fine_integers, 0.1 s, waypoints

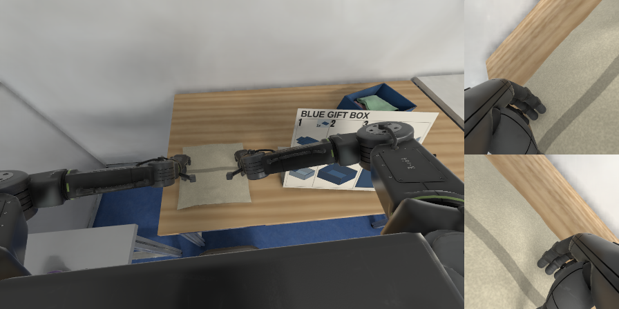R 454 -73 26, 1 0 -100, 99 14 1, 55, tips 12 6 105, 18 73 105, 3 73 105, -11 74 102, -23 75 92. L 457 139 26, 1 0 -100, -99 14 -1, 55, tips 13 -5 104, 18 -73 105, 3 -73 105, -11 -73 102, -23 -75 92. Base. Head -6 57. Camera 123 -7 643, 53 -5 -84, -10 -99 0
45400,-7283,2634,20520,23725,41,5490,1222,570,10456,1786,7312,10530,312,7327,10538,-1063,7362,10234,-2297,7511,9167,45695,13902,2592,-20605,23675,-107,5531,1272,-506,10401,1778,-7281,10516,336,-7313,10519,-1086,-7297,10250,-2275,-7507,9167,0,0,0,-1006,10006

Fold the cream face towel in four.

45313,-7278,1869,20519,23739,42,5440,1226,573,10457,1784,7341,10529,313,7342,10540,-1061,7377,10234,-2287,7497,9181,45704,13885,1803,-20607,23673,-100,5454,1279,-512,10403,1772,-7221,10506,341,-7294,10517,-1082,-7277,10245,-2263,-7322,9178,-2,48,-2,-999,10004
